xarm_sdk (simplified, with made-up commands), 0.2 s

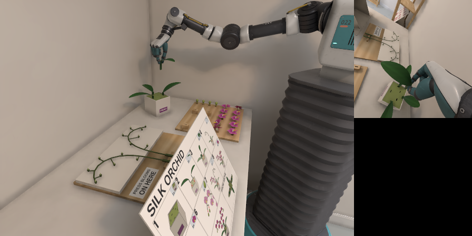R 494 -639 1109, 0 0 -100, 97 25 0, 1, tips 15 35 124, 16 56 126, 6 45 63, -10 43 56, -22 42 51. Base. Camera 969 339 1333, -45 -76 -46, -86 51 2
arm.set_servo_cartesian([494.2, -639.2, 1109.3, -179.9, 0.1, 104.3])
arm.set_gripper_position(9)
arm.move_thumb(15.0, 34.7, 123.9)
arm.move_index(15.9, 56.2, 125.8)
arm.move_middle(6.4, 45.2, 62.7)
arm.move_ring(-9.9, 43.1, 56.2)
arm.move_little(-21.8, 41.6, 51.1)
base.move(0.0, 0.0, 0.0)

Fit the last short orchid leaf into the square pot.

arm.set_servo_cartesian([494.5, -638.9, 1081.1, -179.9, 0.1, 104.3])
arm.set_gripper_position(0)
arm.move_thumb(16.7, 48.4, 119.1)
arm.move_index(18.6, 41.1, 119.7)
arm.move_middle(6.3, 45.2, 62.5)
arm.move_ring(-10.0, 43.3, 56.1)
arm.move_little(-21.5, 41.6, 51.1)
